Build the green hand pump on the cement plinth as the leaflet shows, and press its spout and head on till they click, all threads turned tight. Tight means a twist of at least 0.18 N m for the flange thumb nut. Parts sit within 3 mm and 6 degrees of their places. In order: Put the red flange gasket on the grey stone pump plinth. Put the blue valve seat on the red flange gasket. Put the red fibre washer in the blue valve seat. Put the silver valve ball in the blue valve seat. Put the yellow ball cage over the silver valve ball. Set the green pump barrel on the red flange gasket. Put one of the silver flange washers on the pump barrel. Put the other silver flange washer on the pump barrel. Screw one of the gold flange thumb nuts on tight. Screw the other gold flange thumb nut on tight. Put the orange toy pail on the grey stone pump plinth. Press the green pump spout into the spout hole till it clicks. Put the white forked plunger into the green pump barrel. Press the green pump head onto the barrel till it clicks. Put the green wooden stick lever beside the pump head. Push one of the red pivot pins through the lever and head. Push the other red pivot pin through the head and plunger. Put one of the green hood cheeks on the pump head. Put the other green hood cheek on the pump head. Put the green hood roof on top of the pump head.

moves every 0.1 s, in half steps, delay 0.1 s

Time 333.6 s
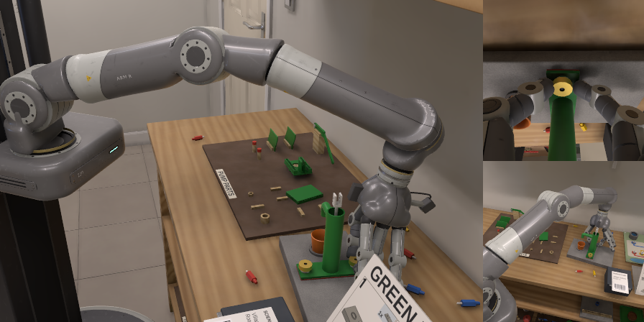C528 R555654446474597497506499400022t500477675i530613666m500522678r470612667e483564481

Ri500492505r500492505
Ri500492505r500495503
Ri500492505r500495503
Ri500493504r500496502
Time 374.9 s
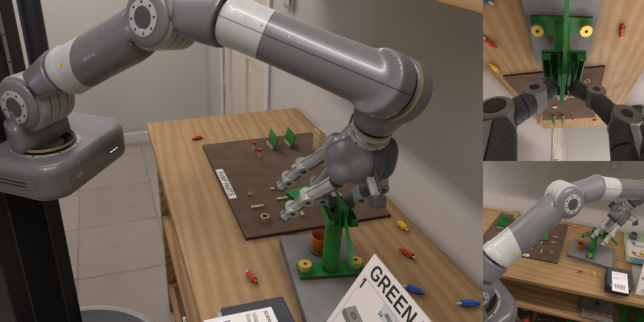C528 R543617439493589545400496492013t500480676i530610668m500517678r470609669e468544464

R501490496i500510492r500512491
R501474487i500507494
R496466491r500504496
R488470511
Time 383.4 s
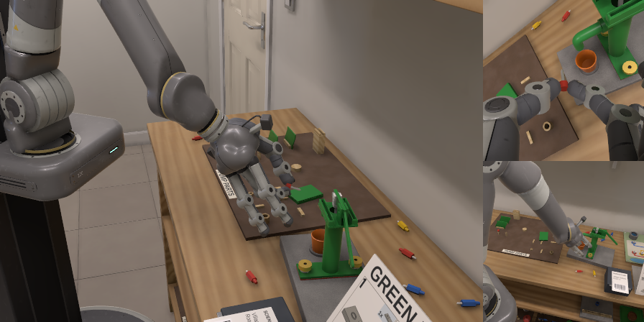C528 R521625463575566506478533408007t500485676i530595676m500514678r470599675e419500488

R509482392461484472500
R514484403460486474500
R521488420465490479500
R528490441474492483500
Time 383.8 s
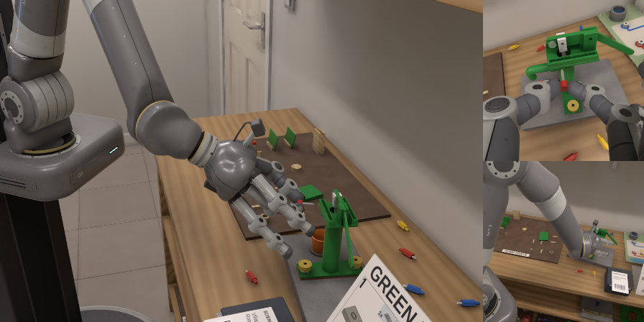C528 R524621441586551498493508401007t500485676i530595676m500514678r470599675e426504480

R531494465486496491500
R527496484
R516498497
hold
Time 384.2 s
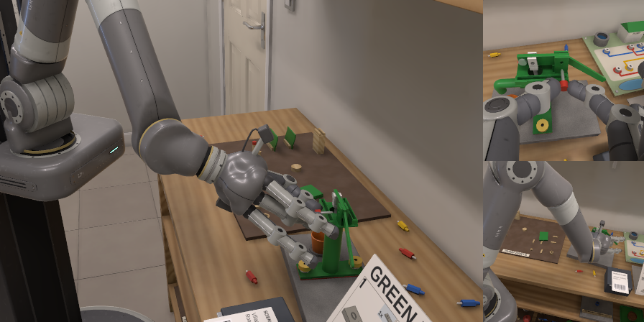C528 R530619434589546497497500400007t500485676i530595676m500514678r470599675e430507477

hold
hold
R502498502502500500500
R507496503
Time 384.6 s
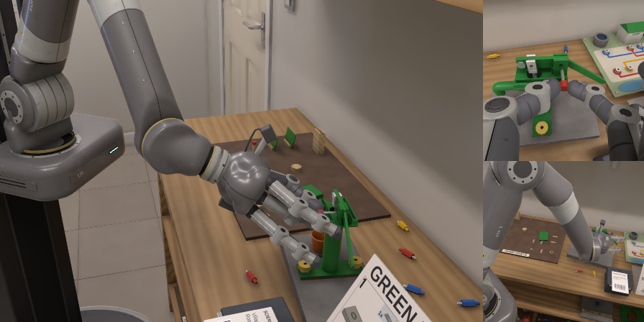C528 R530619434589546497496500400007t500485676i530595676m500514678r470599675e430507477

R511498502502500500500
R515498501
R515500501
R515500503
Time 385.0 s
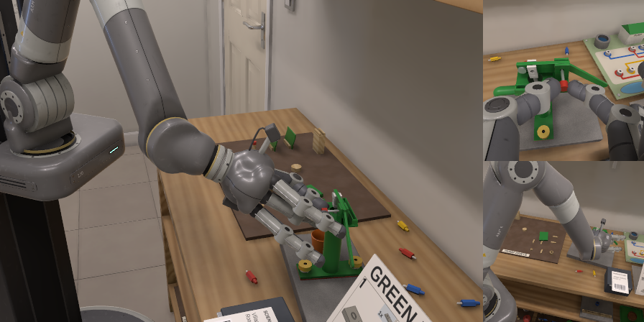C528 R533619434589546497496501400007t500485676i530595676m500514678r470599675e431507477

R515500503
R515500501
R508500500
hold
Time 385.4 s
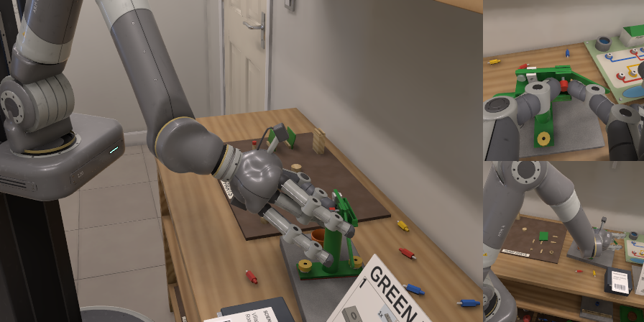C528 R536619434589546497496501400007t500485676i530595676m500514678r470599675e432508477

hold
hold
Rt500506498m500490496
Rt500502499m500497499
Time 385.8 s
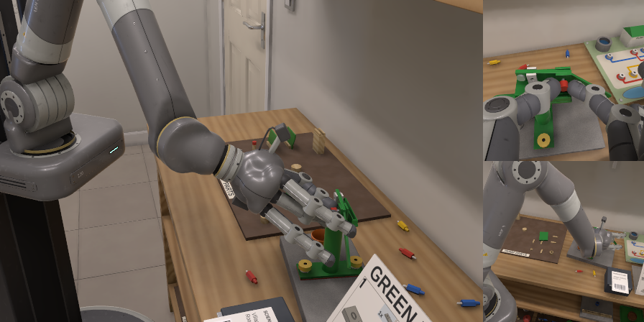C528 R536619434589546497496501400007t500484676i530595676m500514678r470599675e432508477

Rt500499500m500501500
Rt500498500m500502500
Rt500497500m500503500
Rt500497500m500503500
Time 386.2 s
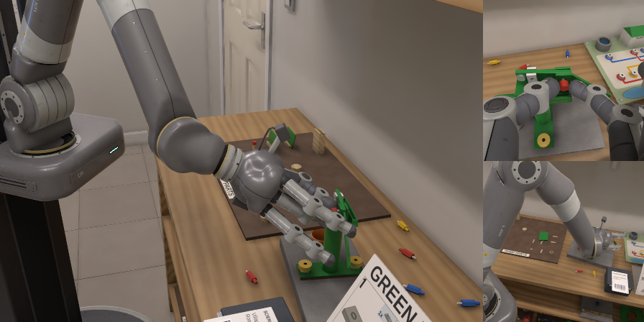C528 R536619434589546497496501400011t500482676i530595676m500517678r470599675e432508477

hold
Rt500498500i500513493m500501500r500511493
Rt500498500i500517491r500518488
R491500498i500517490r500519487
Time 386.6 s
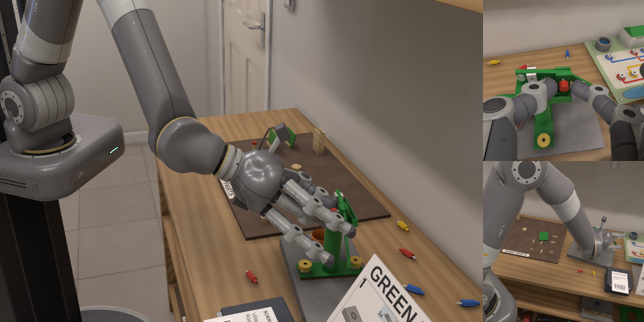C528 R536619434589546497496501400016t500480676i530605672m500519678r470607670e432508477

R481498498i500516489r500515489
R477498507i500512490r500509492
R481498516i500511491r500506495
R492500520
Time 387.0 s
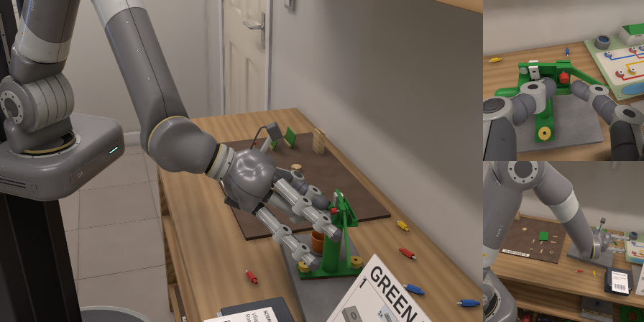C528 R532619436589546497496501400017t500479676i530621660m500519678r470622659e430507478

R501500516
R506500509
R511500504
R511500502
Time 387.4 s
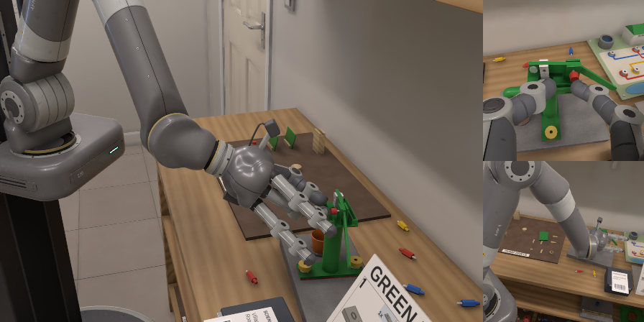C528 R533619438589545497496501400017t500479676i530624657m500519678r470625657e430506479

R506500501
R504500499
hold
hold
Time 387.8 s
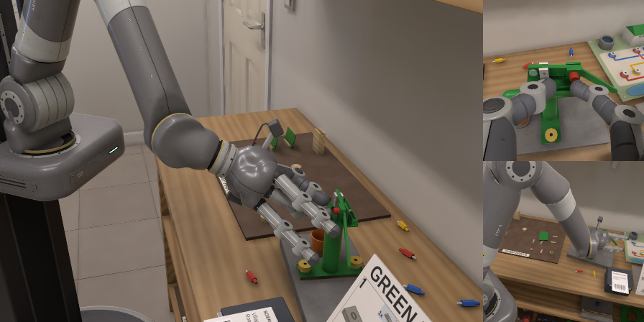C528 R534619438589546497496501400016t500479676i530624657m500518678r470625657e431507479

hold
R480494502m500501501
R458490505502500502500
R447490520506500509500
R449494540510500516500
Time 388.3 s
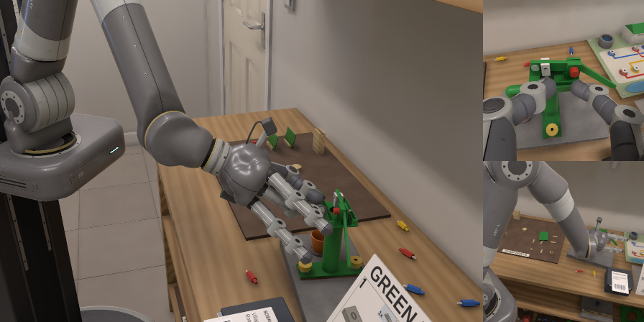C528 R528618439588547497496502400017t500479676i530624657m500519679r470624657e425504481

R460500568516498525500
R471506590519498531500
R482512598519498533500
R493516598519498531500
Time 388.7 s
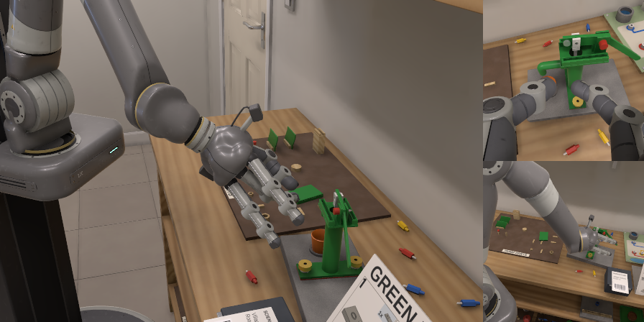C528 R519618455578562505495513401017t500479676i530624657m500519679r470624657e414499490

R498516595519498529500
R499516590518498527500
R499514588518500525500
R499514590516500527500
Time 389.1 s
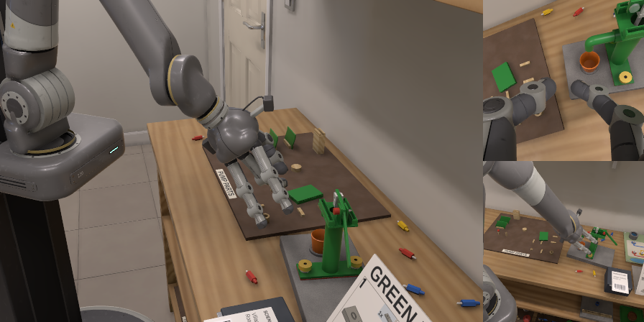C528 R518622476564576514492525404017t500479676i530624657m500519679r470624657e412498495

R499516590516500527500
R500518592516500527500
R499520600515500530500
R499518609513502530500
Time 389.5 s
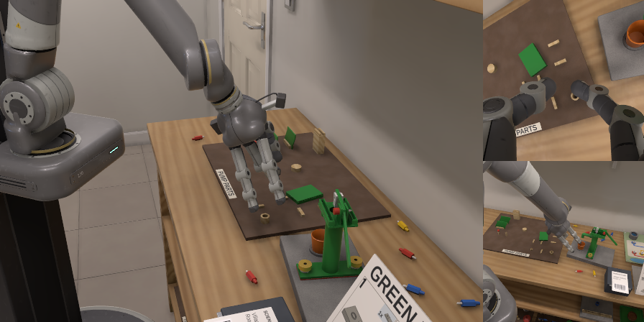C528 R517626496547585523485534407017t500479676i530624657m500519679r470624657e416499498

R499520617511504532500
R498522621509504533500
R498524623505506532500
R499522625501506531500
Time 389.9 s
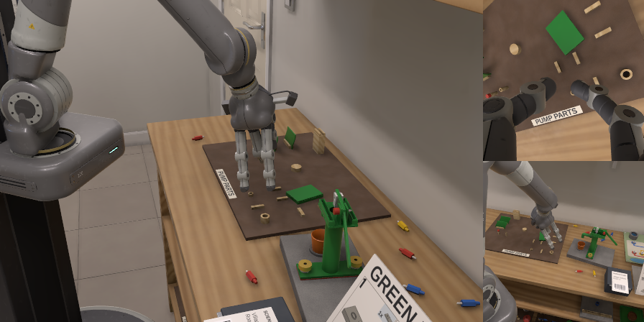C528 R516631522526592528474535410017t500479676i530624657m500519679r470624657e426501504

R499522627497506531500
R499522627492508530500t500499500
R499524625490508529500t500497500m500502500
R497522626490508529500
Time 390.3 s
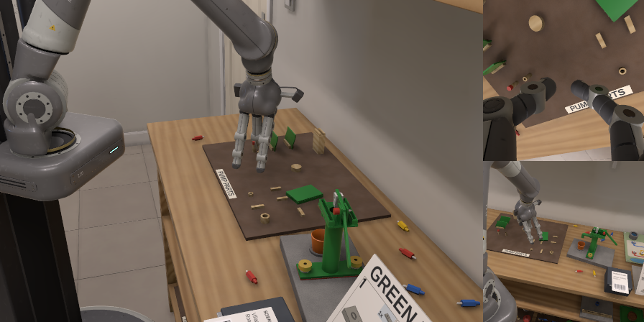C528 R515636550505597523462523410018t500479676i530624657m500519679r470624657e438508518

R499524619490508529500
R500524611489508527500
R498526595491508526500
R499528578494508528500
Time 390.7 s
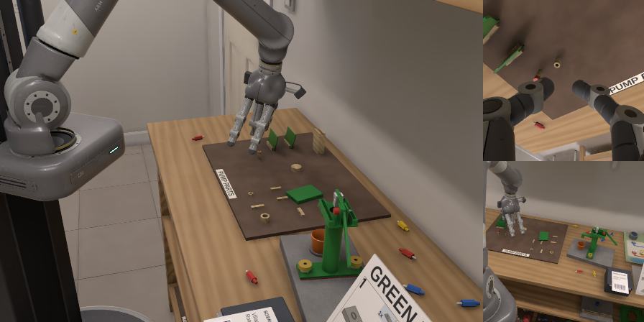C528 R514641575485598514453506412022t500476676i530624657m500521679r470624657e450521535

R502530555495506524500
R502528536497504515500
R500518520499502506500
R499506506500500502500
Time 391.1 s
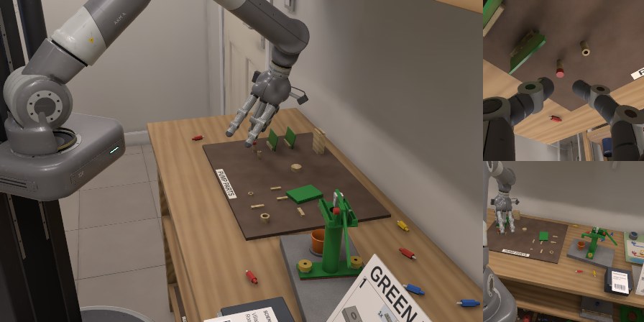C528 R513647587471595511450494414022t500476676i530624657m500521679r470624657e457531542

hold
hold
hold
R498514498
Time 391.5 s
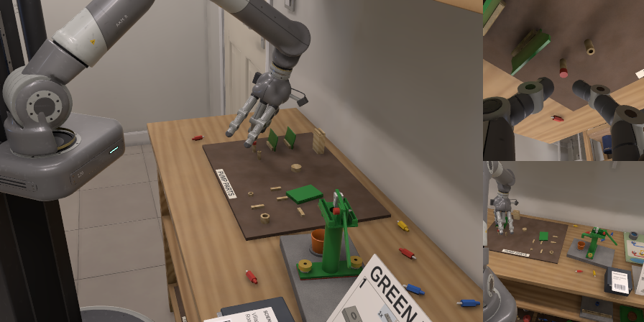C528 R513648587471595511450494414022t500476676i530624657m500521679r470624657e457532542

R494528499
R490534500
R490530502
R492524502
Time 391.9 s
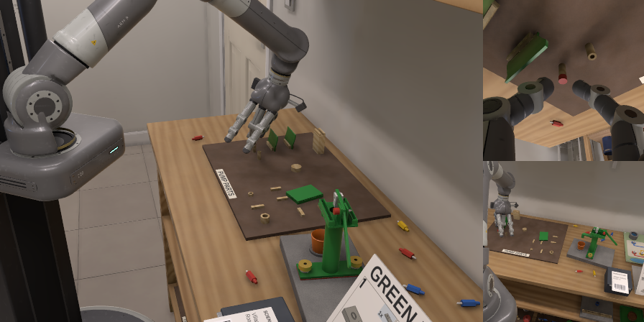C528 R512653587470595511450494414022t500476676i530624657m500521679r470624657e459533543

R494516501t500505500m500494500
R496508501t500506500
Rm500494500
Rt500506499m500493499
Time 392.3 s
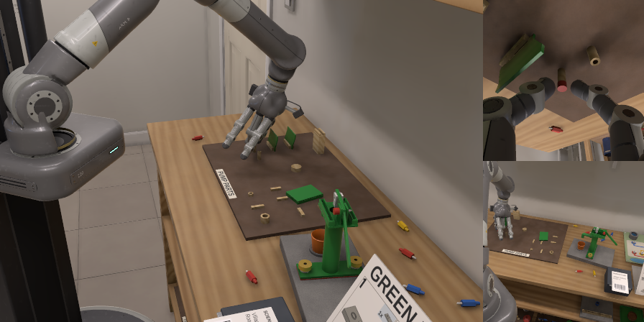C528 R511656587471595511450494414014t500480676i530624657m500517679r470624657e459534543

Rt500506500m500493500
Rt500501500m500498499
Rt500503499i500499501m500494497r500498501
Rt500506497i500493506m500489495r500495504
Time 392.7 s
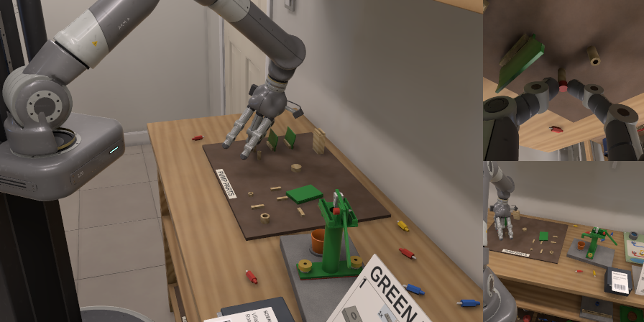C528 R511656587471595511450494414009t500482677i530624657m500514679r470624657e459534543

R500498500t500508496m500487494r500493506
R500488500i500492506m500488495r500492506
R500476500t500508497i500492506m500487495r500492506
R500468500i500492506r500492506
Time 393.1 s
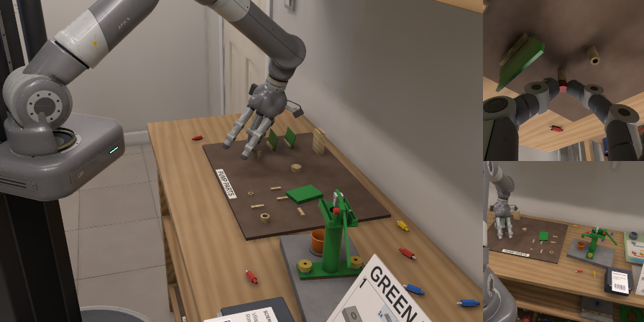C528 R511655587471595511450494414007t500483676i530616664m500513678r470616664e458533543

R500468498i500492505r500492505
R500480498i500492505r500492505
Ri500492505r500492505
Ri500492505r500492505
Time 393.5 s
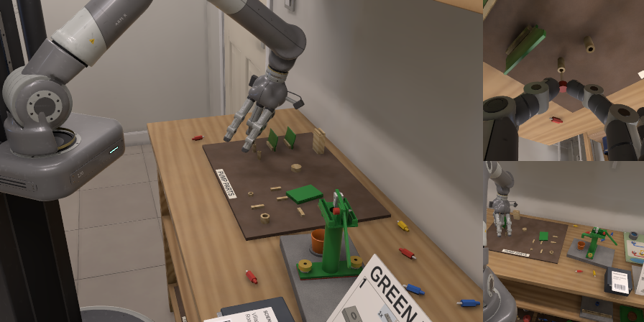C528 R511649587471595511450495414007t500483676i530607670m500513678r470607670e457531542

Ri500492505r500492505
R498496498
R490482492503500495500
R483464479506498489500
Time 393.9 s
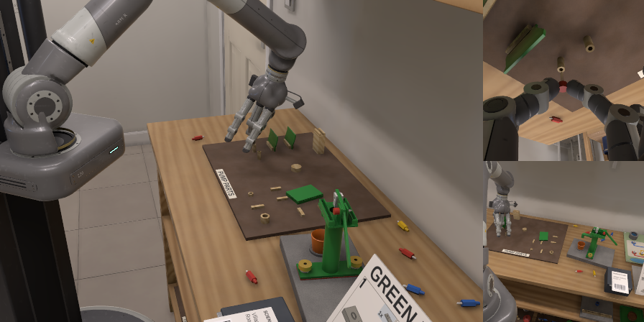C528 R511649587471595511450495414007t500483676i530599675m500513678r470599675e455529541

R482452453507494478500
R486450427508492472500
R493454401510492469500
R501462383511492467500
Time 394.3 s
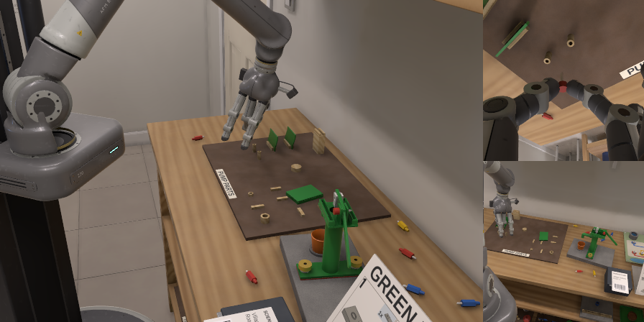C528 R508639575488598517454509412007t500483676i530598676m500513678r470598675e441512528

R508470376513490466500
R511476373512490469500
R513480372509492467500
R514480374507492468500
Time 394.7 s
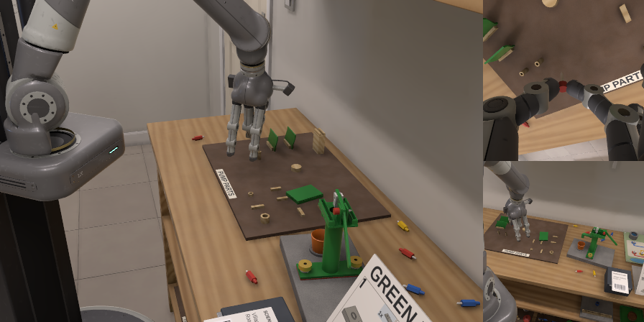C528 R511633548511596526465528411007t500483676i530598676m500513678r470598675e427502511

R512480377505494468500
R513482382501494467500
R511484389497494468500
R510484397496496470500
